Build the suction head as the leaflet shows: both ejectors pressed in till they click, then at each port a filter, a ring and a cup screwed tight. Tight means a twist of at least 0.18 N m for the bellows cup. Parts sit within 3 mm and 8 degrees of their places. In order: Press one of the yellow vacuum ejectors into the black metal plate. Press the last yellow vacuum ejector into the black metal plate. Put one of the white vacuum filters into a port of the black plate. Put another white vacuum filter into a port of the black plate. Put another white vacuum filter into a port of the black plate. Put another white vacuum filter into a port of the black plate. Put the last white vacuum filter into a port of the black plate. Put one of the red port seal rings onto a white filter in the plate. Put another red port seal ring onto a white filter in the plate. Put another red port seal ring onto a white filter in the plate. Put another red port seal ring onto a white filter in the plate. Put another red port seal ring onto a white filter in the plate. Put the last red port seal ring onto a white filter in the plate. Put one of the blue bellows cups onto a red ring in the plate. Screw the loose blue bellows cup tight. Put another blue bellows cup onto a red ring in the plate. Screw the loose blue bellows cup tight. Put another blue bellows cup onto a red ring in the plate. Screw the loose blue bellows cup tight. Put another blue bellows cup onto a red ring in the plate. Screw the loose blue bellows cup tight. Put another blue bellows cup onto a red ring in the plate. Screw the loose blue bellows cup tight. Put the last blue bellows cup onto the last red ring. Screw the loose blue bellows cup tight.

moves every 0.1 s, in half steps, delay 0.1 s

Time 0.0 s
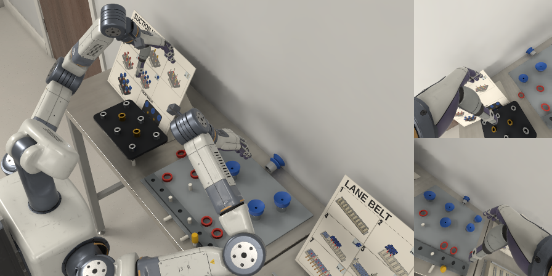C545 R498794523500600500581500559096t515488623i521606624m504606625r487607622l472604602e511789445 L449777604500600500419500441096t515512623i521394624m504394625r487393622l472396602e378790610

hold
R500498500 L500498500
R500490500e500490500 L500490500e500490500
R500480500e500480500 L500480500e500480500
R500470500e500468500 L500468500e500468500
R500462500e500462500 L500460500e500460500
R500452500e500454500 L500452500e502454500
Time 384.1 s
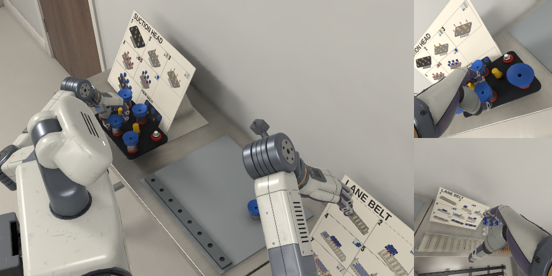C545 R543733433500600500596500529096t515488623i521606624m504606625r487607622l472604602e528728355 L411837608499600500420499439039t515480624i524426626m506426625r490460560l479460555e357794521

L500498500500502498500t500502500i500498500m500498500
L500500498500448500500t500503500i500496500m500496500
L500500498500412500500t500504500i500495500m500495500
L502500498500398500500t500503500e506540452
L502498502502394500500
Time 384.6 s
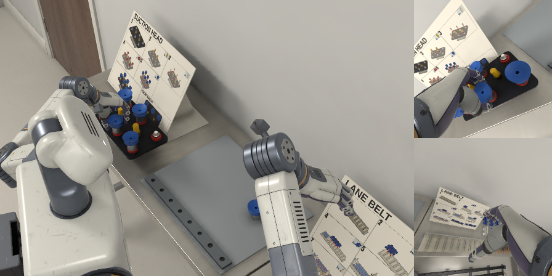C545 R543733432500600500596500529096t515488623i521606624m504606625r487607622l472604602e528728355 L411837608500600500433500425048t515484625i524422626m506421626r491460561l479460556e358797517

L502500502502390500500m500500499r500500502l500500502
L502500502500384500500i499500500m500501500
L502500502500382502500t501500500r500500503
L500498502500382502500l500500502
L500500500500382502500r500500502
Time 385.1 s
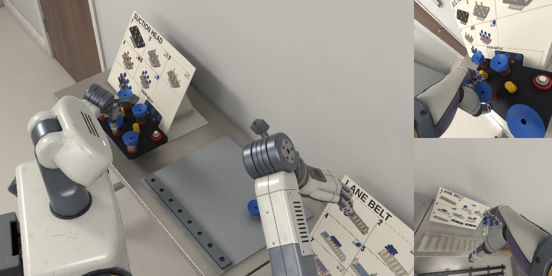C545 R543733433500600500596500529096t515488623i521606624m504606625r487607622l472604602e528728355 L411837608501600500526500403050t515486625i524420626m506421626r491460564l478461558e376812517

L500500500498388502500t500495500i500505500m500505500
L502500500498426502500r500500501
Lt500495500i500506500m500506500
L498502498498494502500t500495500i500501500m500501500
L498500498t500494499i500504499m500504499
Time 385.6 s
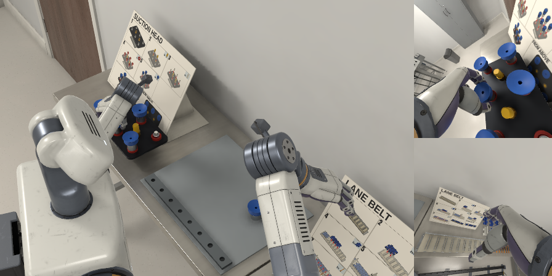C545 R543733433500600500596500529096t515488623i521606624m504606625r487607622l472604602e528728355 L411837608500600501579500438043t515482625i524425626m506424626r491460566l478461559e391816523

Lt501485497i499507498m500507497r499500498l501500498
Lt501478494i499512497m500511496r500500497
Li499511498l501500497
L500500500500522500500t501478495i499512498m500511497r500500497
L500500500500564500500r500500497l500500498e434490471
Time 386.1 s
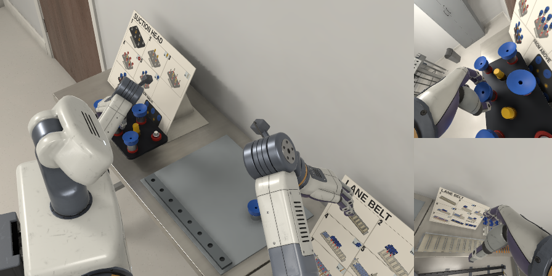C545 R543733433500600500596500529096t515488623i521606624m504606625r487607622l472604602e528728355 L411837608500600500578500438040t516480624i524426625m506425625r491460563l479461557e390815523

L498500500500600500500l500500498
L498500498500614500500t502481496i499510499r500500497l500499498
L500500500500616500500t502478495i498511498l500499498e398454467
L500500500500620498500r500499497l500499498
L500500500500616498500l500499498
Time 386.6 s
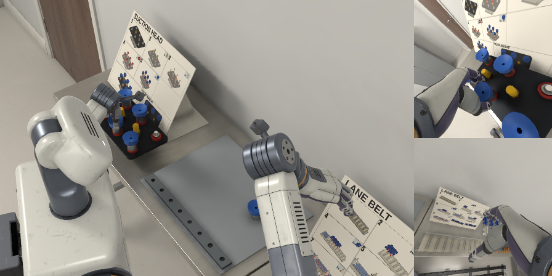C545 R543733433500600500596500529096t515488623i521606624m504606625r487607622l472604602e528728355 L411837608499600500510500401040t515480624i524426625m506425625r490460559l479460554e370809516

L500500500502612498500l500499498
L500500500500606498500r499499499
L500500500500604498500e484450545
L500500500500598498500t501484497i499509499m500509498
L502498500500562498500t500494499i500503499m500503499r501500500
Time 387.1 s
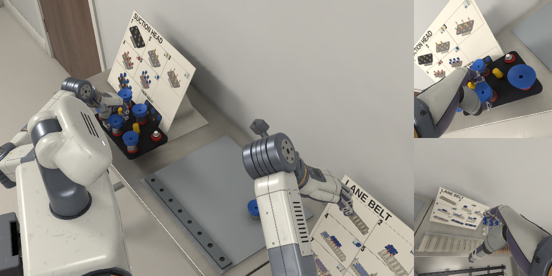C545 R543733433500600500596500529096t515488623i521606624m504606625r487607622l472604602e528728355 L411837608499600500423499436040t515480624i524426625m506425625r490459557l478458551e356792521

L502498500500516498500t500501500i500499500m500499500
L502500498500462500500t500503500i500496500m500496500e501524472
L500500498500418500500t500503500i500495500m500495500e507550448
L500500500500396500500
L500498502502392500500t500503500m500499500r499501502l500501501e530558458
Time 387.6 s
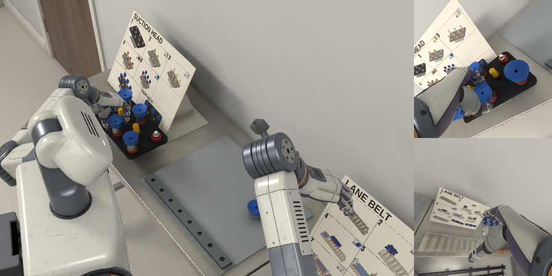C545 R543733433500600500596500529096t515488623i521606624m504606625r487607622l472604602e528728355 L411837608500600500424500435046t515483624i524423625m506422625r491459557l478458551e357795520

L502500502502390500500t500501500r500503503l501503503
L502500500500386500500r499501506l500502505
L500500502500384502500r500500504
L500500502500380502500r500500503l500500502
L500500500500382502500r500500502l500500502
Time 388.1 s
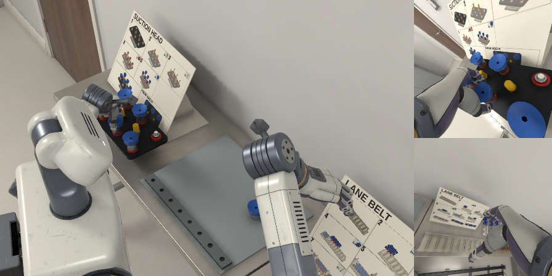C545 R543733433500600500596500529096t515488623i521606624m504606625r487607622l472604602e528728355 L411837608501600500511500401050t515485624i524421625m506421625r490460562l478461556e371810515

L500500500500384502500t500498500i500502500m500502500r500500504l501500504
L500498502498416504500t500495500i500505500m500505500
hold
L500500500498524502500t500495500i500505500m500505500e472492493
L498500498500578500500t500499500i500501500m500501500
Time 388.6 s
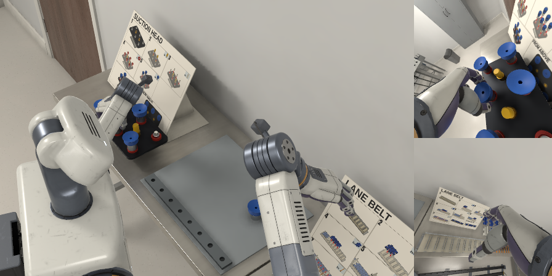C545 R543733433500600500596500529096t515488623i521606624m504606625r487607622l472604602e528728355 L411837608500600500578500438043t515482624i524424625m506424625r490460566l479461560e392816523

L498500496500608500500t501491499i499503500m500504499r500499498l500500498
L498500498500616500500t501483497i499507499m500508498r500500497e394464459
L500500500500618500500t501478495i499510498m500510497l501500497
L502500500500618498500t500480495i499511498m500511497r500500497l501500497
L500500500500614498500t500479495i499513498m500512497r500500497
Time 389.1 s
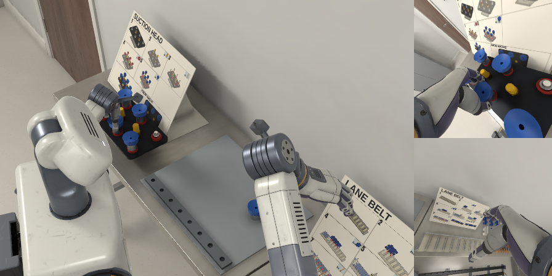C545 R543733432500600500596500529096t515488623i521606624m504606625r487607622l472604602e528728355 L411837608499600499504500400040t516480624i524425625m506425625r490460564l479461558e369809515

L500500500500610498500t501479495i499512498l500500498
L500500500500606498500r500500497l500500498e464440536
L500500500500608496500t502479495l500500498
L502498500500590496500t501488498i499506499m500507498r500500499l500500499
L502498500500550498500t500499500i500501500m500501500r500500501l500500501
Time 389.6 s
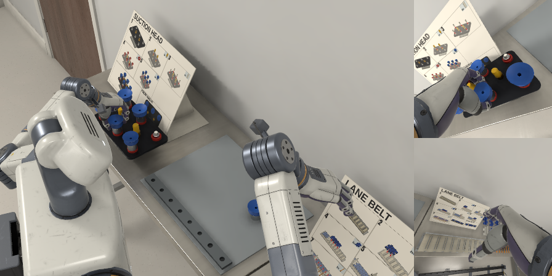C545 R543733433500600500596500529096t515488623i521606624m504606625r487607622l472604602e528728355 L411837608500600500415500448039t514480624i524426625m506425625r491460560l479461554e357792524

L502498500500496500500t500502500i500498500m500498500r500500502
L500500498500442500500t500503500i500495500m500495500e506540458
L500500498500406500500t501503500i500495500m500495500e515562441
L502500500502390500500
L502498502502388502500i500499500m500499500r500500502l500500502e542560462
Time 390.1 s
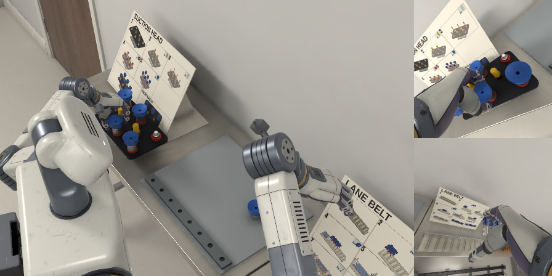C545 R543733432500600500596500529096t515488623i521606624m504606625r487607622l472604602e528728355 L411837607500600499436500423048t514484625i524421625m506421625r491460561l479461555e360800516

L500500502502386500500m500501500
L500500502500384500500r499499503l500500503
L500500502500380502500r499500502
L502498502500382502500l500500502
L502500502500382502500r500500502e607528547
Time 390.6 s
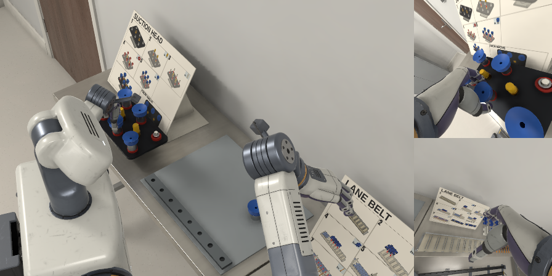C545 R543733433500600500596500529096t515488623i521606624m504606625r487607622l472604602e528728355 L411837608501600500531500405049t514485625i524421625m506421625r490460565l479461558e381815516

L500498502500396502500t501495500i499505500m501505500
L500498502500438504500
L500500500498492502500t500495500i500505500m500505500
L498500498498552502500t500499500i500501500m500501500
L498500498500594500500t500491498i500504499m500505498r500500499l501500499e410484461
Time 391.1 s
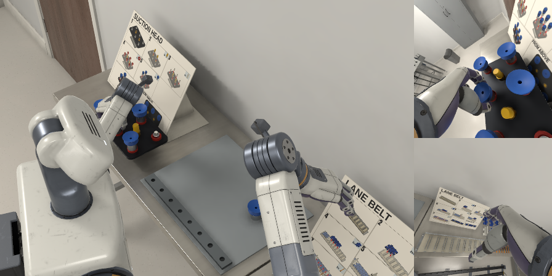C545 R543733433500600500596500529096t515488623i521606624m504606625r487607622l472604602e528728355 L411837608500600500574500433043t515482625i524424626m506424626r490460566l478461559e390817521

L498500498500614500500t501483496i499508498m500508497r500500497l501500497
L500500498500616500500t501478495i499511498m500510497
L500500500502618500500r500500497
L500498500502618498500i499512498m500511497r500500497l500500498
L500498500500616498500l500500498
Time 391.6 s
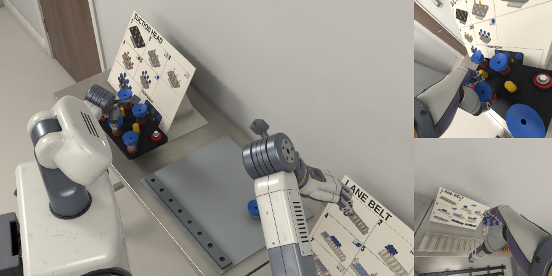C545 R543733433500600500596500529096t515488623i521606624m504606625r487607622l472604602e528728355 L411838608499600500484500401040t515480624i524425625m506425625r490460563l479461556e365806514

L500498500500614498500r500500497l500499498
L500498500500610498500e474444547
L500498500500602498500t502484497i499508499m500508498l500500498
L502498500500566498500t501495500i500503500m500503500r500500501l500501500
L502498500500520498500t500501500i500499500m500499500l500501501
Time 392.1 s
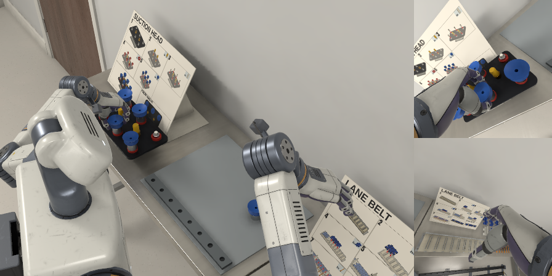C545 R543733433500600500596500529096t515488623i521606624m504606625r487607622l472604602e528728355 L411838608499600500411499455040t515480624i524425625m507425625r490460560l479460554e358793525

L502498498500462498500t500503500i500496500m500496500
L500500498500420500500t500502500m500496500
L500500498500398500500m500497500e501538448
L502498500502392500500t500501500
L502500502502390500500t500502500r500500502l500500502
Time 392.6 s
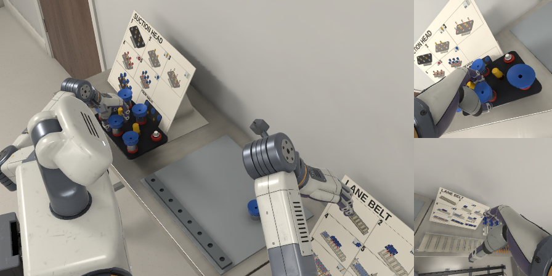C545 R543733432500600500596500529096t515488623i521606624m504606625r487607622l472604602e528728355 L411838607500600499444500417047t515484625i524422625m507421625r490460561l478461555e359799516

L502500502502386500500
L500500502500382502500r500500502l500500503
L500498502500382502500t500498500i500501500m500501500r500500504l501500503
L500498502500410502500t500495500i500505500m500505500
L500500500500456502500
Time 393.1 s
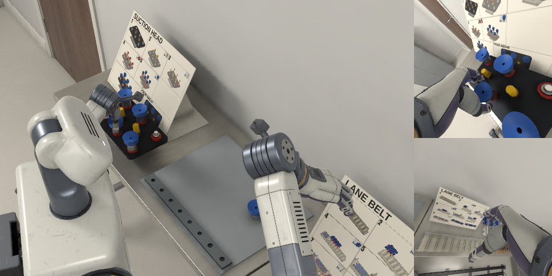C545 R543733433500600500596500529096t515488623i521606624m504606625r487607622l472604602e528728355 L411838608501600500531500405049t515485625i524421625m507421625r490460564l478461558e375812516

Lt500495500i500505500m500505500
Lt501499500i500501500m500501500
Lt501491498i499504499m500504499r500499498l500500499
Lt501482497i499508499m499508498r500500497l500500497
Lt501478495i498511498m499510497
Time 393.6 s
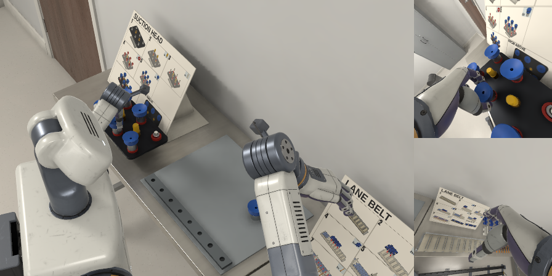C545 R543733433500600500596500529096t515488623i521606624m504606625r487607622l472604602e528728355 L411837608500600500548500412041t515481624i524425625m507424625r490460565l479461559e380814518

L500500500r500500497
Lt501479495i498513498m500512497r500500497l501499498
L500500500500530500500l501499498
L500500500500574500500r500500497l501499498
L498500500500604500500t502478495m500511497r500500497l500500498
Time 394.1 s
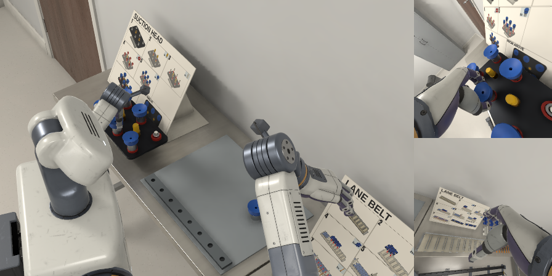C545 R543733433500600500596500529096t515488623i521606624m504606625r487607622l472604602e528728355 L411838608500600500542500409039t515480624i524426625m506425625r491460561l479460555e378813518

L498500498500616498500
L500500500500614498500r500499497l500500498
L500500500500610498500
L500500500500606498500
L500502500500606498500t501479495r499499499l500499499
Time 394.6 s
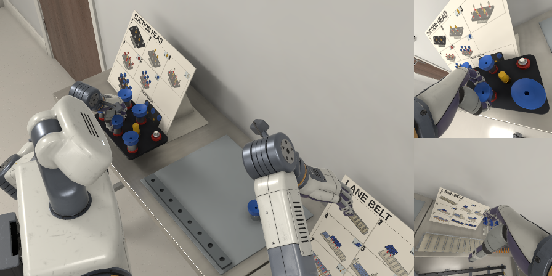C545 R542733433500600500596500529096t515488623i521606624m504606625r487607622l472604602e528728355 L411838608499600500450500414039t515480624i524426626m505425625r491459557l479460552e358798517

L500500500500594498500t500486497i499508498m501507498
L502500500500556498500t500497500i500502500m500502500r500500501l500500501
L502500500500506500500t501501500i500498500m500499500r501501501l500501501
L500500498500452500500t501503500i500496500m500496500e504536464
L500500498500412500500t501505500i500494500m500494500e513558443
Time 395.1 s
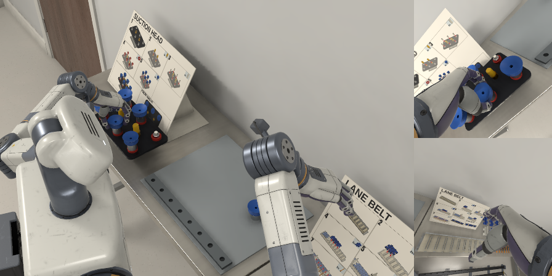C545 R543733433500600500596500529096t515488623i521606624m504606625r487607622l472604602e528728355 L411838608500600500412500453043t514482625i524425626m505425625r491459558l478460552e357792523

L500500500500394500500m500494500r499500503l500500503
L502498502502388502500t500503500i500498500m500497500r499501504e536558460
L502500502502388502500t500500499m501501500l500501503
L502500502502386500500t500499500i500501500r500499504l500500502
L502500502500384500500r500499504
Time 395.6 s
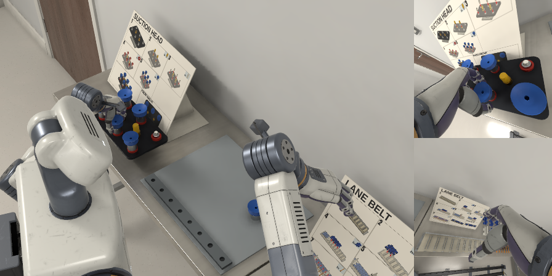C545 R543733432500600500596500529096t515488623i521606624m504606625r487607622l472604602e528728355 L411838607500600500476500403052t515486625i524420626m506419625r490460561l478460555e364805514

L500498502500382502500l500500502
L500498502500382504500r500500502
L500498502500390504500t500495500i500505500m500505500r500500501l501501503e601520551
L502498502500430502500r500500501
L500498500498478502500i500506500m500505500
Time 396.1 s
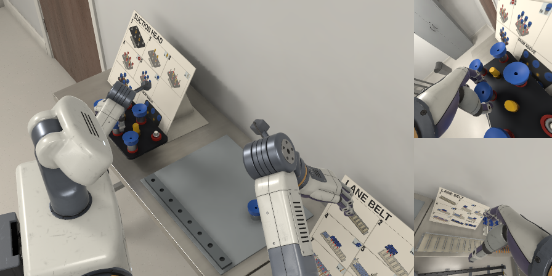C545 R543733433500600500596500529096t515488623i521606624m504606625r487607622l472604602e528728355 L411838608501600501569500428048t515485625i524422626m507422625r490460565l478461558e389816520

L498500500498542502500t500499500i500501500m499500500
L498500498500590500500t501493499i499505499m500504499r500500499l500500499e414484462
L498500498500612500500t501484497i499508499m500508498r500500497l500500497
L498498498500614500500t501478495i499511498m500511497l501500497
L500498500502596500500r500500497
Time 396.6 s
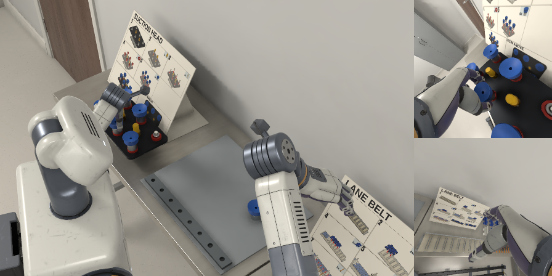C545 R543733432500600500596500529096t515488623i521606624m504606625r487607622l472604602e528728355 L411838608499600500527500404040t517480624i524425626m506425625r490460564l479461558e374812515

L500498500502578498500t499479495i499513498m500512497r500500497l501499497
L502496500500568498500t497479495
L502496500500564498500t495479495r500500497
L502496500502564498500t493479495i499512497r500500497l500500498
L498494500502562498500
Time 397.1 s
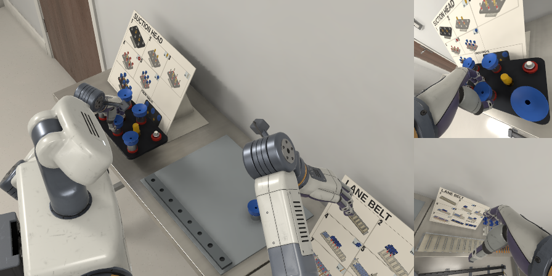C545 R543733433500600500596500529096t515488623i521606624m504606625r487607622l472604602e528728355 L411838608500600499468499405037t521479624i524427626m506427626r490460561l479460555e363804515

L498492502504550498500t490483496i499508498m501509497r500499497l500500498
L496490504504534498500t488487496i500507498m501507497l500499498
L498490502502524498500t488488497i500506499
L498490502502522500500t489490497i500505499m500504498r499499499
L498488502502524500500t491491498l500499499
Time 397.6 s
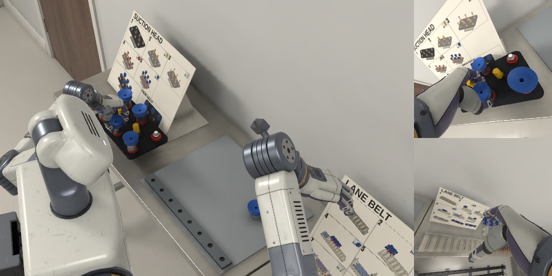C545 R543733433500600500596500529096t515488623i521606624m504606625r487607622l472604602e528728355 L411839607500600499434499425035t519478624i524428625m506428625r491459557l479459551e358797518

L498488504502526500500r499499499
L500490504502540500500r500499499
L500490502502552498500i500504500m501504499
L502490500502546498500t495491498r500499499
L502490500502534500500
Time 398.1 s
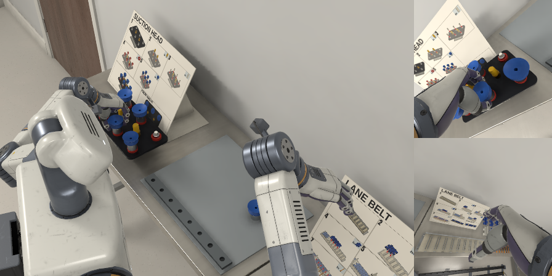C545 R542733433500600500596500529096t515488623i521606624m504606625r487607622l472604602e528728355 L411839608500600500416500446036t515479624i524427625m506428625r490458556l478458551e357794522

L502490500500518500500
Lt497492499m501503499
Lt499493499i499504499m501502499
Lt500494499m500501499r500500501l500500501
Lt500495499i499503499
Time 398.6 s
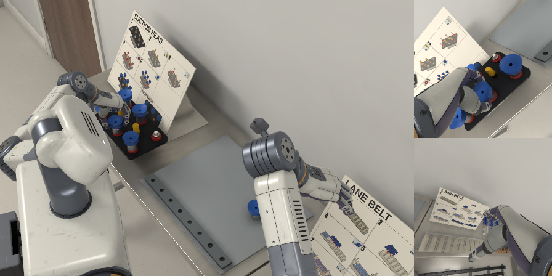C545 R543733433500600500596500529096t515488623i521606624m504606625r487607622l472604602e528728355 L411839608500600500409500459039t513480625i524426626m506427626r490457556l478458551e358792525

Lt500497500i500502500m500501500
Lt500499500i501500500m500501500r500500499l500500499
L502494498502478500500t500501500i501498500m500498500
L500496498500438500500t500503500i500496500m500496500
L498500496500408500500t501504500i500494500m500493500r500501502l500500501
L500502496500396500500t503504499m500495499r500503503l501502505
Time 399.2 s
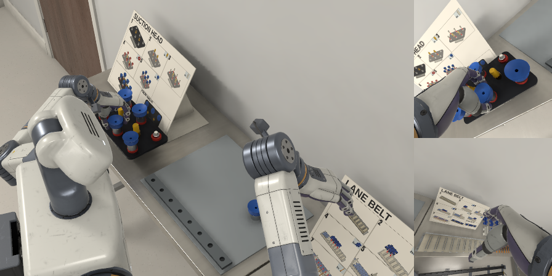C545 R543733433500600500596500529096t515488623i521606624m504606625r487607622l472604602e528728355 L411837608500600500429500430047t513485625i524423626m507423626r490458556l478458550e357795520

L500502498500392500500t502502499i499498499m500498499r500502506l501501504e530554464
L500502500500390500500t501500499r500501504l501502506
L500502502500390502500t501499500r500500503
L500504500500386502500r500500502l500501504
L500502500500404502500t500495500i500504500m500505500r500500505l500500503
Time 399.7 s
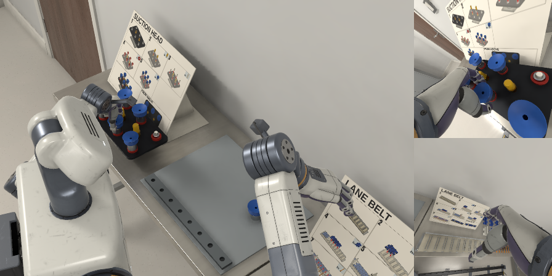C545 R543733433500600500596500529096t515488623i521606624m504606625r487607622l472604602e528728355 L411837608501600500516500401051t515486624i523421625m507421625r490460562l478461558e370809516

L500502498500444502500t500495500r500500504
Lt500495500i500504500m500505500
Lt500496500i500504500m499500500
Lt500501500i500504500
Lt500499500i500500501m500502499
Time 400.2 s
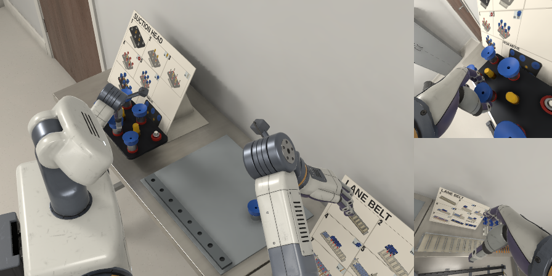C545 R543733433500600500596500529096t515488623i521606624m504606625r487607622l472604602e528728355 L411837608500600501540500408043t515482624i524425625m506423625r490460566l478461560e377812517

Lt500490499i499504500m500507499r500500498l501500498
L500502500500502500500t501482497i499508499m500510498r500500497
L500500500500520500500t501479495i499511497m500511497l501500497
L498500500500544500500t502478495i499512498m500512497r500500497
L498500500500560500500t500479495m500512497r500500497l501500497
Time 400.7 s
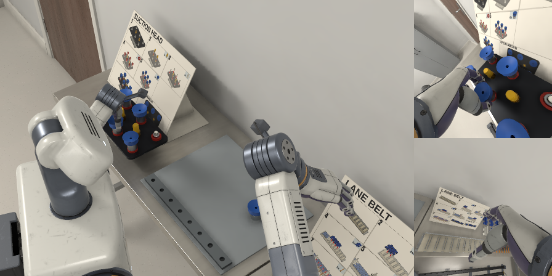C545 R543733433500600500596500529096t515488623i521606624m504606625r487607622l472604602e528728355 L411838608500600500526500404039t519480624i523426625m506426625r490460563l479461557e373811516

L500500500500564500500
L502500500500552500500t493479495r500500497l500500498
L500500500500480500500t489479494l500500498
hold
Lt488479494r500499498l500499498
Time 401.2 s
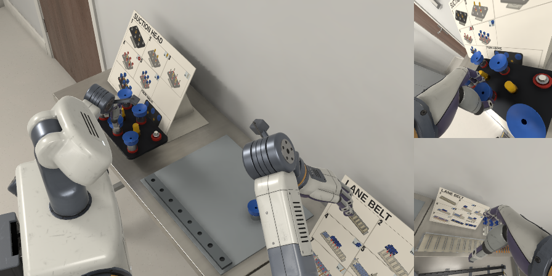C545 R543733432500600500596500529096t515488623i521606624m504606625r487607622l472604602e528728355 L411838608500600500511500401038t520479624i524427626m505426625r490460559l479461554e368808515

hold
hold
Lt496488498i500505499m501506499
Lt500499500i500501500m500501500r500501501l500501501
Lt500502500i500498500m500498500
Lt499504500i499496500m500496500
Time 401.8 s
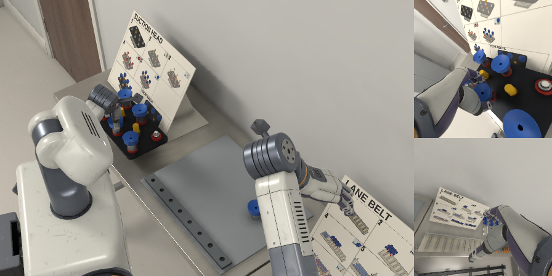C545 R543733433500600500596500529096t515488623i521606624m504606625r487607622l472604602e528728355 L411838608500600500513500401040t519481624i525427626m505425626r491460558l479460553e371810515

Lt498509500i499490500m500491500r500500502l500500501
Lt497510500i499489500r500500502l501501502
Lt497506500i500493500m501495500r499499504l501501503
Lt498502500i500499500r499499504l501501503
Lt499499500
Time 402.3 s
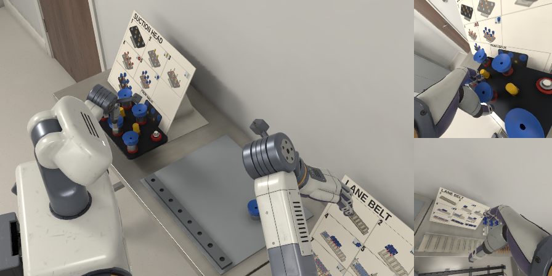C545 R543733433500600500596500529096t515488623i521606624m504606625r487607622l472604602e528728355 L411838608500600500513500401060t516491624i524415626m506416626r490460562l479461556e370809515

Lr500499503l500500502
L500486500r500500502
L500462500r500500502
L510440493500504500500t499501500i500499500m500499500l500500501
L533432476500516500500
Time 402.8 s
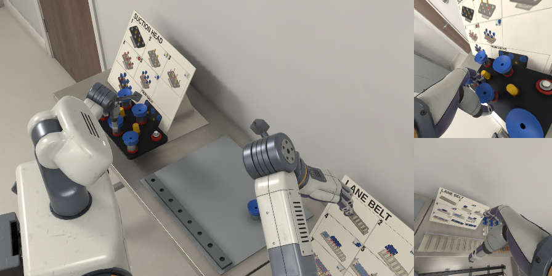C545 R543733433500600500596500529096t515488623i521606624m504606625r487607622l472604602e528728355 L411834608500600500513500401059t516490624i524416626m506416626r490460565l479462558e370809516

L558444459500526500500l500499501
L577466444500530500500e496494506
L587488437498532500500e500498504
L591500435498532500500e506502502
L593506435500532500500e510506503
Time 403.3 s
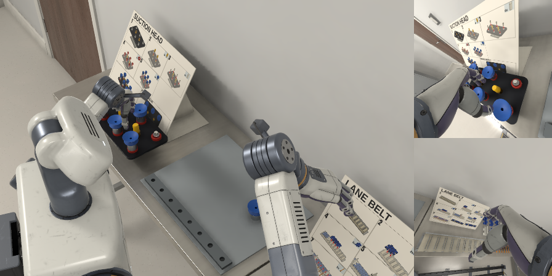C545 R543733432500600500596500529096t515488623i521606624m504606625r487607622l472604602e528728355 L428823596500600500489500401060t515491624i524416626m506416626r490459566l478461559e369807519

L593510435500532500500
L591512435498534498500
L591512435498534498500
L591512435500532500500
L591512437500532500500
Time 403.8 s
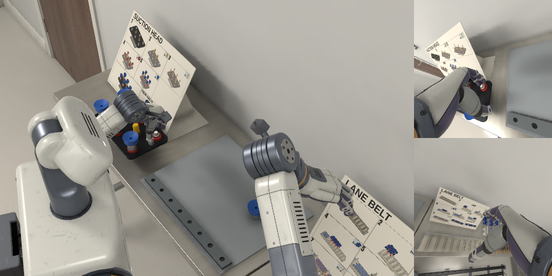C545 R543733433500600500596500529096t515488623i521606624m504606625r487607622l472604602e528728355 L449825580500600500464500407060t515491624i524416626m506416626r490459566l478461559e373809520

L591512437498532498500
L593512435498532498500
L591512435500532500500
L591512435500532500500
L591512435500532498500
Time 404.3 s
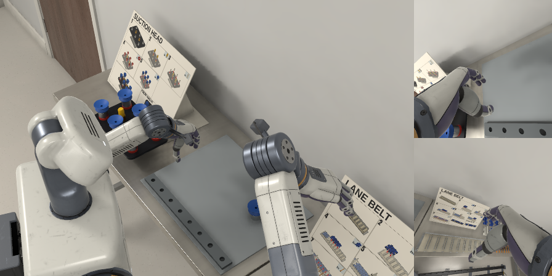C545 R543733433500600500596500529096t515488623i521606624m504606625r487607622l472604602e528728355 L475829562499600501437500423060t515491624i524416626m506415626r490459566l478461559e386811528

L593512435498534498500
L591514435498534500500
L591514435500532500500
L591516435500532498500
L591518435498532498500
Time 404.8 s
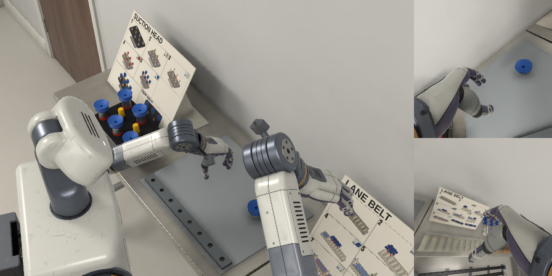C545 R543733433500600500596500529096t515488623i521606624m504606625r487607622l472604602e528728355 L496832547499600501419500442060t515491624i524416626m506415626r490459566l478461559e399813531

L589524437498532498500
L587532437500532498500
L573540448500528500500
L548544463500522500500
L525538481498514498500
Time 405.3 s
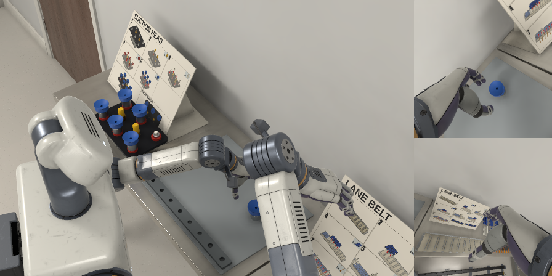C545 R543733433500600500596500529096t515488623i521606624m504606625r487607622l472604602e528728355 L520840530499600501405499468060t515491624i524416626m506415626r490459566l478461559e419816529

hold
L500506500
hold
hold
L504512502
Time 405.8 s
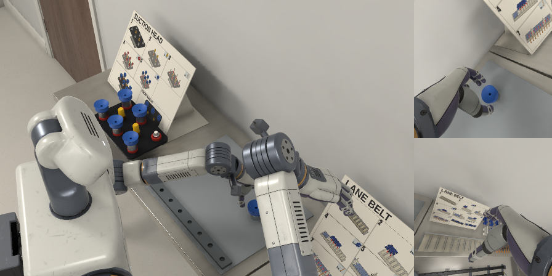C545 R543733433500600500596500529096t515488623i521606624m504606625r487607622l472604602e528728355 L522844529500600500404500473060t515491624i524416626m506415626r490459566l478461559e419817529

L506526502502498500500
L504536500
L502536500t500494500i500505500m500506500
L500532500t500488500i500511500m500512500
L500528500m500512500
